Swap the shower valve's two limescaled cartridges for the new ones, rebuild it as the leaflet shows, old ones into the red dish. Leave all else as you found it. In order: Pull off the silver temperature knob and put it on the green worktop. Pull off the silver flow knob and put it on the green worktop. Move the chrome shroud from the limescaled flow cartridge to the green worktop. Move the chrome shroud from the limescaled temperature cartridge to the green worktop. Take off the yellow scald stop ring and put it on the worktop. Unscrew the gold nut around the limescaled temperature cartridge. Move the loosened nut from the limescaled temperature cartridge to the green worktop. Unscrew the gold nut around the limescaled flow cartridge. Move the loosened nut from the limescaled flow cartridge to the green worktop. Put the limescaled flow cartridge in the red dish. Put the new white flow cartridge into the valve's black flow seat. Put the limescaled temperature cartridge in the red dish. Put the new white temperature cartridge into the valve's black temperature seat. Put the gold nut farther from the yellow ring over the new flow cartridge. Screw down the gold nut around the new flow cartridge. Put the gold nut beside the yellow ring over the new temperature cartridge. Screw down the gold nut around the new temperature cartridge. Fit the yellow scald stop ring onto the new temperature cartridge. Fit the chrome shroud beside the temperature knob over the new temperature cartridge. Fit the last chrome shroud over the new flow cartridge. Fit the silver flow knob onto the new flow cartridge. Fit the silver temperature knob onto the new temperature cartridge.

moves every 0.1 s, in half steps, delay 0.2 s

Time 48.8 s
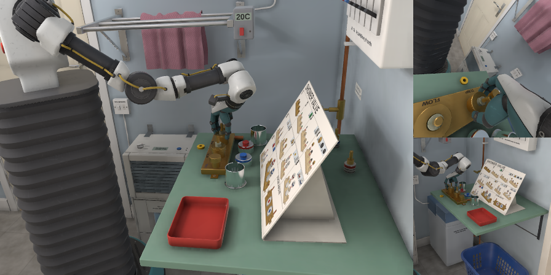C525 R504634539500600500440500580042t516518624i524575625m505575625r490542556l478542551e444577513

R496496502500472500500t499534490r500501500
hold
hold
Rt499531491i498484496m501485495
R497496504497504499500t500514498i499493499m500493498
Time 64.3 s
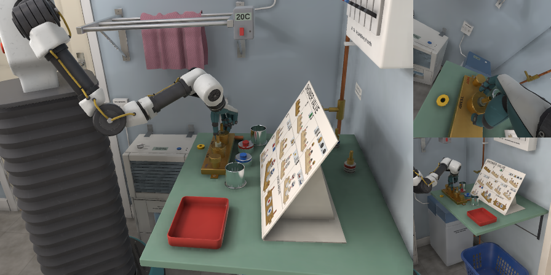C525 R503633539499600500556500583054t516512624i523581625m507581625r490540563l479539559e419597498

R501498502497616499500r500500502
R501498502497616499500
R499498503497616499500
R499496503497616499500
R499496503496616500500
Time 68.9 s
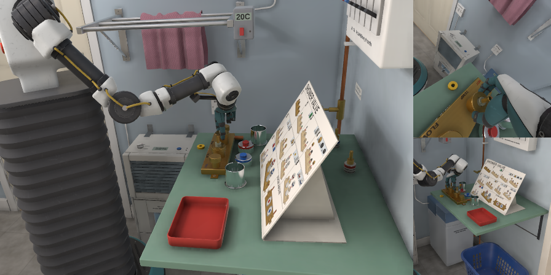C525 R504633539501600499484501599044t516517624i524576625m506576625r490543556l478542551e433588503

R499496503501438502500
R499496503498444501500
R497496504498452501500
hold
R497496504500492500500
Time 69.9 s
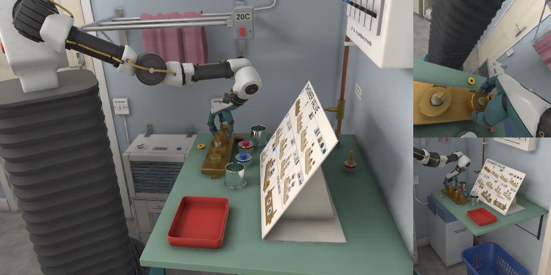C525 R504633539501600500419500559044t516517624i524576625m506576625r490543556l478542551e450566521

R497496504500504500500t501499500i500501500m499500500
R497496504500516500500t501497500i500503500m499502500
R497496504500532500500t500495500i500504500m500504500
R496496500501552502500
R495496498501570502500
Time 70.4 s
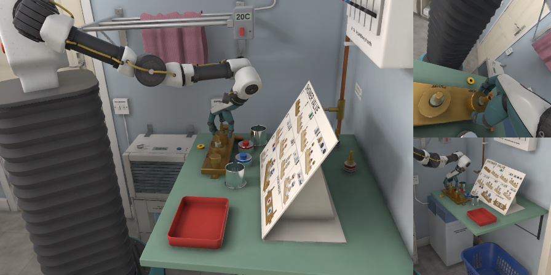C525 R504633539501600500422501562048t517515624i524578625m506578625r490543556l478542551e449568520

R495496498500580500500r500499502l500500503
R496496500500594500500t499500500r500498506l501498505
R496496502500606500500r500498504l501497504
R496496502502614499500t499501500r500498506l501498504
R498496501502616499500r500499505l500499504
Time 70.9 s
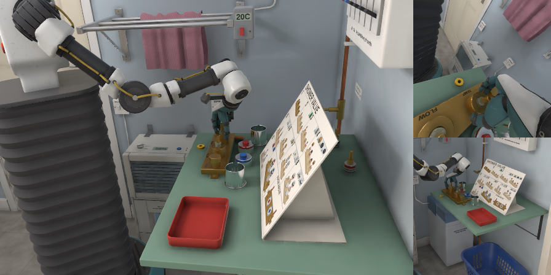C525 R504633539500600499472501596054t516511624i524581625m506581625r490542558l478541554e436585505

R498498501502616499500l500500503
R499498503502616499500r500500502
R499498503499616498500r500500501
R499498503497616499500
R499498503497616499500
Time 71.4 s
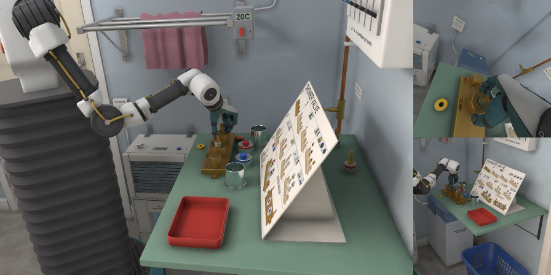C525 R504633539499600501566500575054t515512624i524581625m506581625r490540565l478539559e414599500

R498498501497614499500
R499498503497614499500
R499498503497616499500
R499498503496616502500
R499496503496616502500
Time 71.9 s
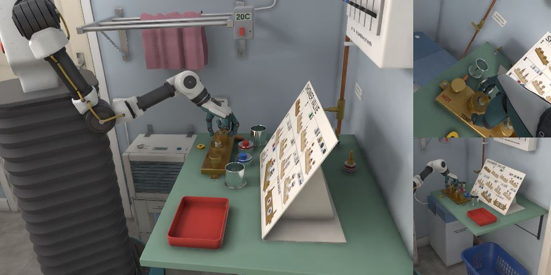C525 R503633539500600501599500484054t515512624i524581625m506581625r490540566l479539559e404602522

R499496503496616502500
R499496503496616502500
R499496503498616501500
R498494501498614501500
R497492499497604504500
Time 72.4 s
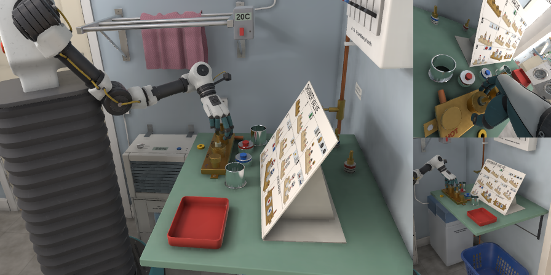C525 R504633539500600501539501408054t515512624i524581625m506581625r490540566l479539559e417592536

R497492499499594503500
R497492499499574503500
R496494500498542501500
hold
hold
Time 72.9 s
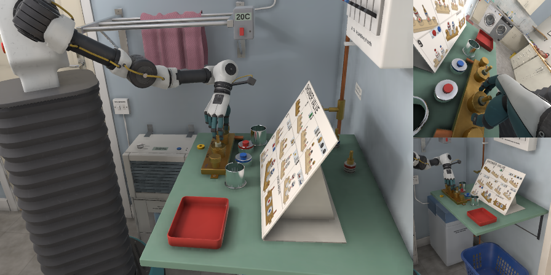C525 R504633539500600500456500410054t515512624i524581625m506581625r490540566l479539559e439571541

hold
Rt500504500i500496500m500497500
Rt500505500i500495500m500495500
Rt500505500i500495500m500495500
R498494501502496499500t499504500i499500500m500495500
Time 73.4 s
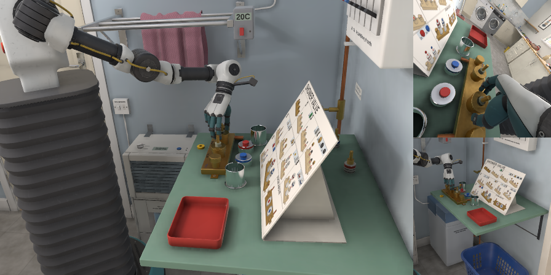C525 R504633539500600500450500413052t515513624i524580625m506581625r490540566l479539559e441568541

R498494501502484499500t500503500i499498500m500498500
R498496501500466500500t500511499i499494500m500495499r500500498l500500499
R498496501500438500500t501518497i499490499m500492498r500500497l501500497
R496496502500414500500t501520496i499490498m500490497
R496496502499398498500t502520496i499488498m500488497r500500497l501501497
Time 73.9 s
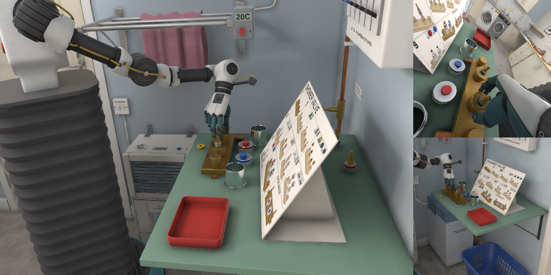C525 R504633539500600500460500408046t515517625i523578625m506577626r490540565l478539559e438572541

R496496502499390498500i499488498r500500497
R498496501499386498500t501520496l500500498
R498496501499384498500r500500497l500500498
R498496501499386498500
R498496501499386498500r500501497l500501498
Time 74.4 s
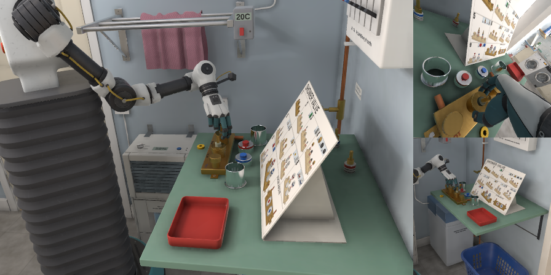C525 R504633539500600501545501411043t516518625i524577625m506576625r490540561l479540555e416592536

R498496501500384500500
R498496501500382500500
R499496503499384498500r500501499l500501499
R499496503501384497500
R499496503502386499500
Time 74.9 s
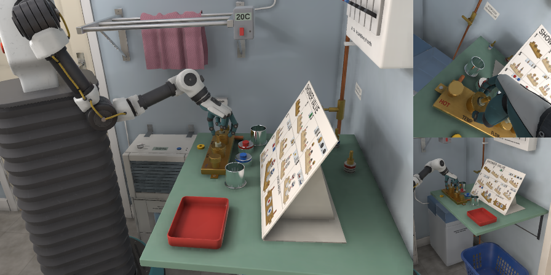C525 R504633539499600500600501491043t516518625i524577625m506576625r490541557l478541552e404602521

R499498503501384502500m500490497r499501499
R499498503501384502500
R499498503501384502500
R498498501501384502500
R498498501501384502500
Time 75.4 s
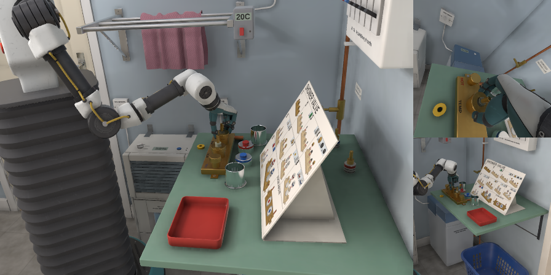C525 R504633539500600499561500579043t515517625i524576625m506576625r490542556l478542551e415599500

R498496501501388502500
R498496501501394502500
R498496501499404503500
R496496502499420503500t499522495r500501499
R496496502499434503500
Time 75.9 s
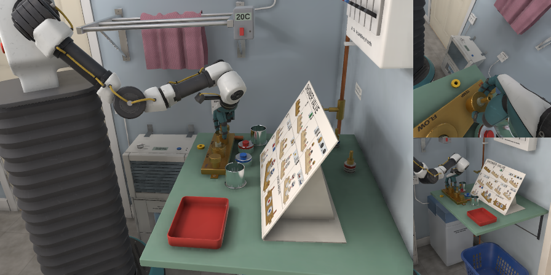C525 R504633539501600500468500595043t516517625i524576625m506575625r490542556l478542551e436585506

R496496502499442503500
R496496502498452501500
R495496503498472501500t497520495
hold
hold
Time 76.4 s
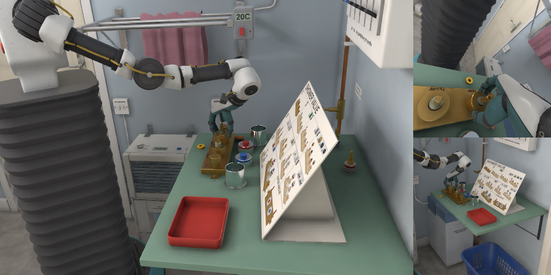C525 R504633539501600501422500562043t517518624i524577625m506576625r490543556l478542551e449568520

hold
R496494502498502501500
R496486502498514501500
R496474502498530501500
R496460502498548501500
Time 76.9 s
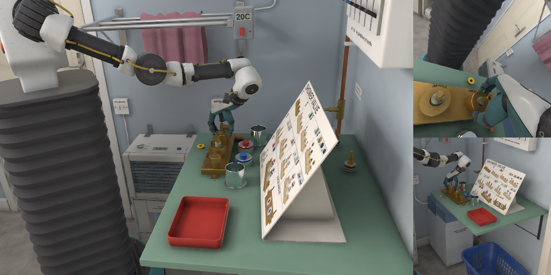C525 R504633539501600501419500559043t515518624i524577625m506576625r490543556l478542551e450566521

R496448500499556503500
R493438499501558502500t502521496
R492432497500558500500
R473448486500556500500
R451468473500554500500
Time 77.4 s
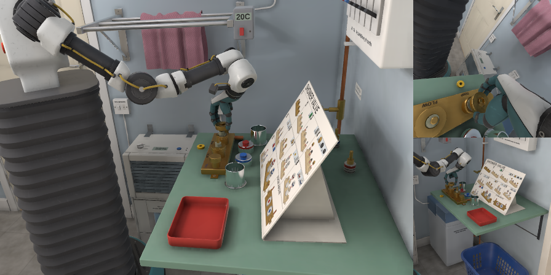C525 R504624539500600500448500585043t513518624i524576625m506576625r490543556l478542551e442579509

R427492460501540502500
R417508453503522501500
R421530456
R433546463
R450564475t503521496
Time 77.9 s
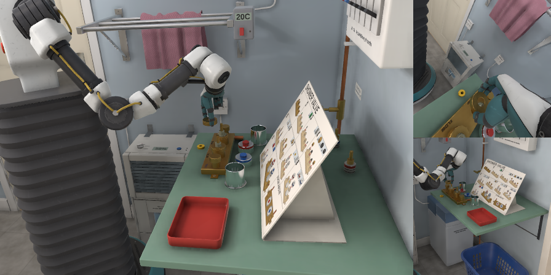C525 R493617533500600500483500599043t513517624i524576625m506576625r490543556l478542551e425590486

R467574483
R480584492
R489584496498500501500
R496566500
R498540501
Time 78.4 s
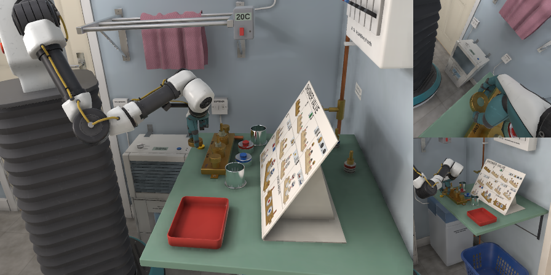C525 R480635525500600501484499599043t514517624i524576625m506576625r490543556l478542551e412594476

R500516500
R498504501
hold
hold
hold
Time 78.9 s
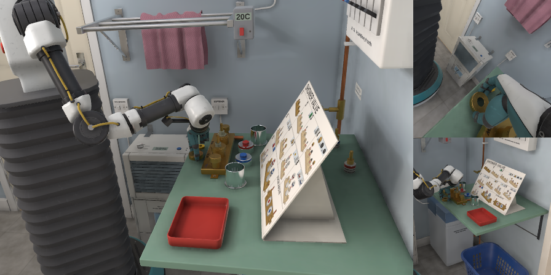C525 R479645525500600500484500599043t514517624i524576625m506576625r490543556l478542551e410597480

Rt502512499i499494500m500494499
Rt500501500i500499500m500499500
Rt500498500i500502500m500502500
R498492501t499496500i500504500m500504500
R498470501t500492500i500509500m500509500r500499502l500499501
R500442500500504500500t500490500i500509500m500510500r500498504l501498503
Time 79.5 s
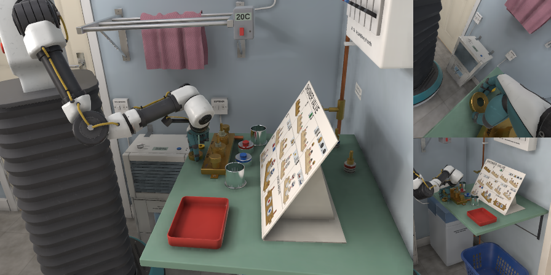C525 R479645525500600500484500599047t515515624i524577625m506577626r490543556l478542551e410597480

R502418499500522500500t500493500m500507500r500499503l500499503
R500408500500542500500t500497500r500499506l501499505
R504412500500564500500m501500500
R512420497500580500500t501501500r500500504l501499504
R522428491502588499500r500500502l500500502
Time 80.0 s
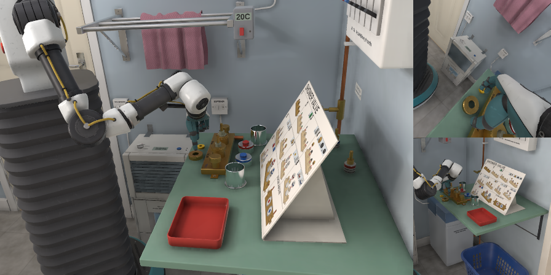C525 R480631524500600500499500600067t514506624i524587625m506588625r490541560l478540555e410593472

R533434486502588499500r500500502l500500502
R549446481500584500500
R561462475500578500500
R568488471500570500500r500499501
R565514473498558501500
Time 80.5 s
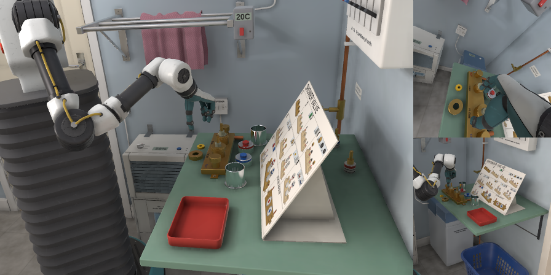C525 R486614521500600500565500576066t515506624i524587625m507587625r490541565l478539559e407590464

R542542482498538501500
R519562493497520499500
R502568499497508499500
R498562501
R498538501
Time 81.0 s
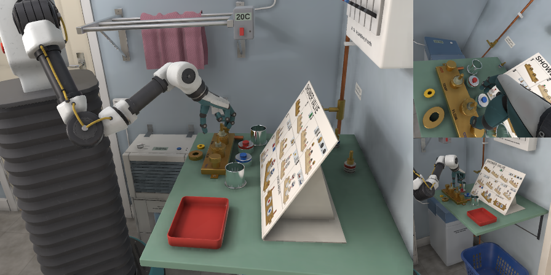C525 R499619515500600500591500542066t515506624i524587625m507587625r490540566l479539560e407596476

R499514503
hold
hold
R498498501
hold
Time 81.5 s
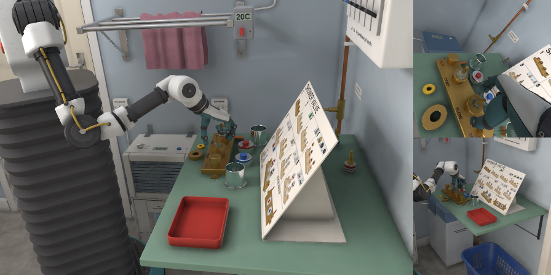C525 R499628515500600500591500541066t515506624i524587625m507587625r490540566l479539560e404598479

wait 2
R499510503t500505500i500495500m500495500
R502524504
R499528503i500495500m500495500
R499522503t500504500i500495500m500495500
R498512501t500504500i500495500m500495500
R498504501t500504500i500495500m500495500
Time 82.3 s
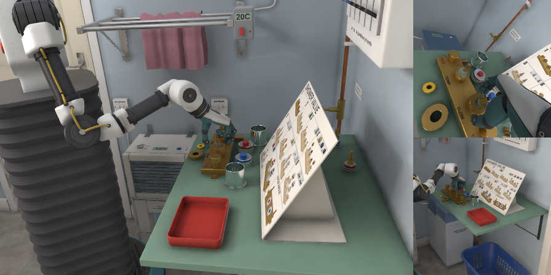C525 R499632515500600500591500541057t515511624i524582625m507582626r490540566l479539560e403599480

Rt500504500i500495500m500495500
Rt500504500i500495500m500499500
Rt499500500i499500500
Rt500512498i499494499m500493498r500501499l500500499
Rt502525495i499488498m499487496r500500497l501500497
R498498501500496500500t503534490i499482496m499482494
R499496503502484499500r500500497
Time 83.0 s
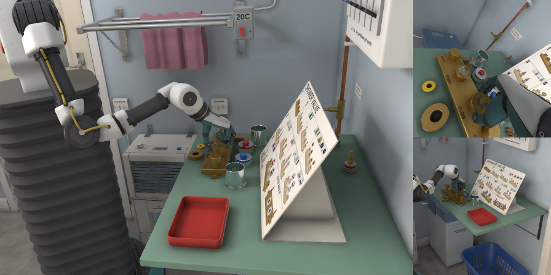C525 R499634515500600500591500541046t515516624i524576626m507577626r490540566l478539559e403599481

R499496503500468500500t503534490i498481495m500481494r500500497l501500498
R499496503500442500500l500500498
R499496503500418500500r500500497l500500498
R498496501500408500500i498482496m500482495l500500498
R498496501500404500500r500501497l500501498
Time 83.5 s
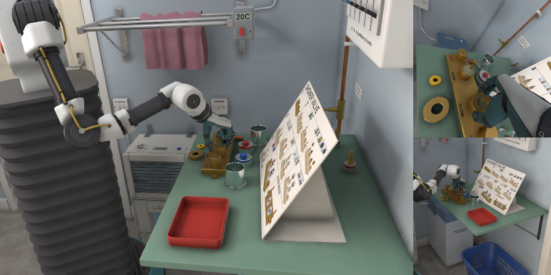C525 R499634515500600500580500560042t515518624i524575625m506575625r490540561l479539555e406597476

R498496501501404502500
R499496503503404501500i497482496r500501498l500501498
R499496503502404499500
R499496503500404500500
R499498503500404500500r500501499l500501499
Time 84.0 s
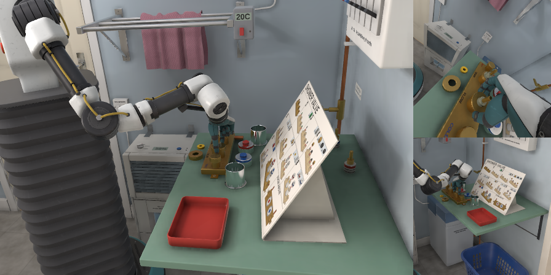C525 R499634515500600500510500599042t515517624i525575625m506575625r490541558l479540553e422588476

R499498503500412500500
R496496502500442500500
R496496502498474501500r499501499
hold
hold
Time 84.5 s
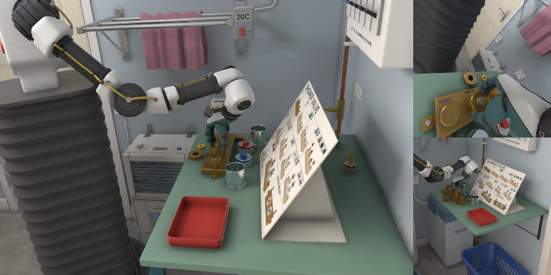C525 R500634515500600501441499580042t517517624i524575625m506575625r490542557l478542551e439581494

R498498501500502500500t500527493i498486497m500487496
R498498501500506500500t500509499i499495499m500495499
R498496501500518500500t500499500i500501500m500501500
R498496501499536498500t500497500i500503500m500503500
R498498501499568498500t500496500i500505500m500505500
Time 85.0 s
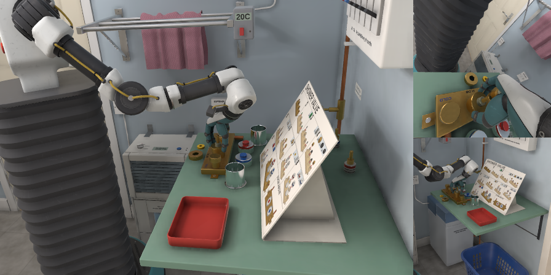C525 R500634515500600500440500580043t517517624i524575625m507575625r490542556l478542551e439581495

R497498499500598500500t500495500i500507500m500506500r500499504l501498504
R496496500503612501500t499497500i500504500m500503500l500499503
R494496501502612499500t499499500i499501500r500500505l501498505
R495496503502610499500t499501500r500499504l500500503
R497496504502608499500r500500504l500500503
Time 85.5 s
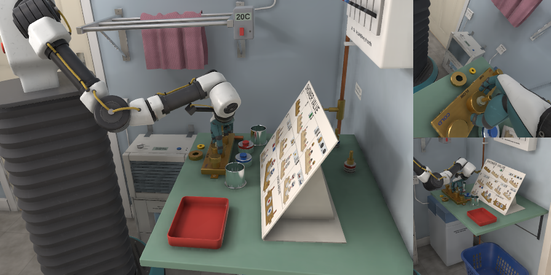C525 R500634515500600499499501600056t516511625i524582625m507582626r490541559l478540554e425588478

R500496504501606497500i500499500r500500502l500500502
R499498503499606498500r500500502
R499498503499608498500l501500501
R499498503497608499500r500500502l501500501
R499498503497612499500r500499501
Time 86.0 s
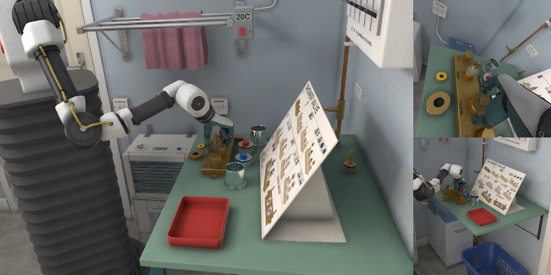C525 R499634515499600500574500567055t515512625i523582625m507581626r490541564l478540558e406596475

R500498500497616499500r500499501l500499501
R500498500498618501500
R499498503498618501500
R499496503496618502500
R499496503496618502500
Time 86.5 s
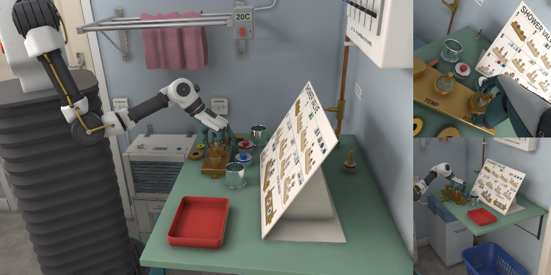C525 R499634515500600501597500476055t515512625i524581625m507581626r490540566l479539559e401604502

R499496503496618502500
R499496503498618501500
R498494501496598502500
R497494499496554502500
R496494500498518501500
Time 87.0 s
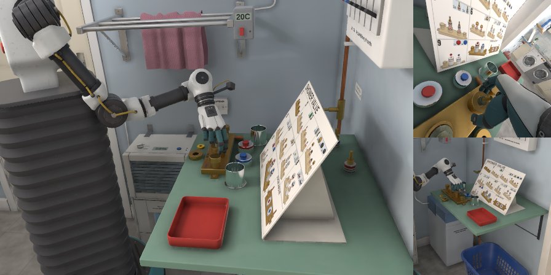C525 R500634515500600501521501402055t515512625i524581625m507581626r490540566l478539560e416597521

hold
hold
hold
hold
hold
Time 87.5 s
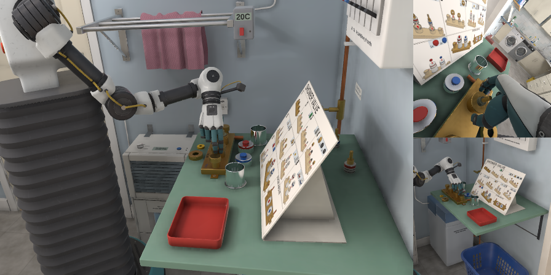C525 R499634515500600500497500400055t515512625i524581625m507581626r490540566l478539559e422593523

R499496503
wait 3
Rt500505500i500495500m500495500
hold
Rt500505500i500495500m500494500
R498498501500496500500t499504500i500501500m500500499
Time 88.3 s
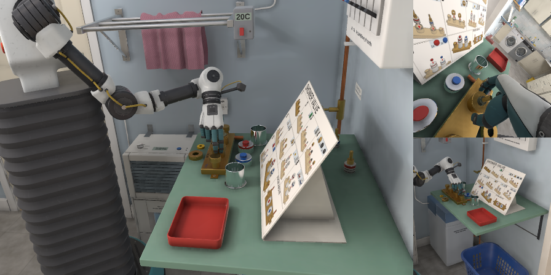C525 R500634516500600500497500400050t515514625i524579625m507579626r490540566l478539560e422593523

R498496501500484500500t499500500i500499500m500499500
R497496504500464500500t500507499i500495500m500495499r500500499l501500499
R496498502500432500500t501515497i499491499m500491498r500500497l501500497
R498498501500404500500t501520496i499489498m500488497
R498496501499388498500i499489498r500500497l501500497
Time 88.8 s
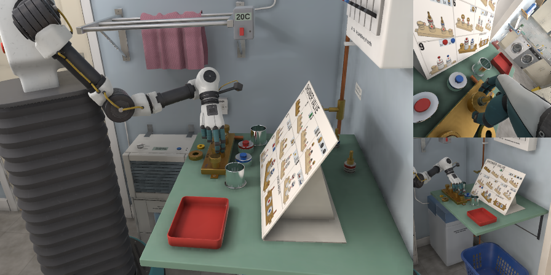C525 R500634516499600500515500401046t515517624i524578626m506578626r490540565l479539559e420595523

R498496501501382497500t501520496i499488498m500488497r500500497l501501497
R498496501501382497500i499489498
R498496501499384498500r500500497l500500498
R499496503499382498500r500501497l500500498
R499496503500384500500
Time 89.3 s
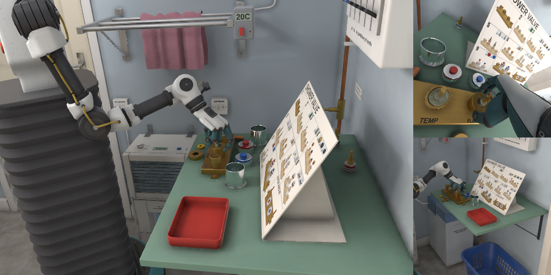C525 R500634515500600500590500457044t515518624i524576625m506576625r490540561l479540554e403604508

R501496502500388500500
R501498502502390499500r500501498l500501499
R499498503503394501500
R499498503501394502500
R501498502501394502500m500490498r500501499l500501499
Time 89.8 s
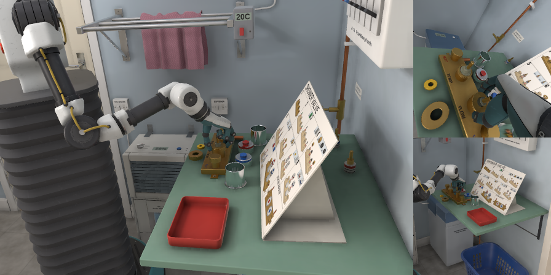C525 R499634515500600499585500552043t516517624i524575625m506576625r490541557l479540552e403599481

R501496502503394501500
R501496502503392501500
R501498502500388500500m500491498r499501499
R499498503500386500500
R499498503501386502500
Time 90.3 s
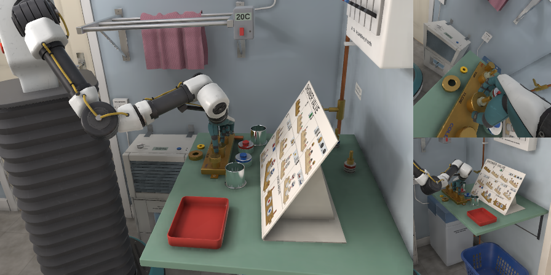C525 R500634515501600500509500600043t517517624i524575625m506575625r490542556l478541551e420589475

R499498503499402503500
R499496503499442503500
Rt497521496
hold
R497498504498500501500
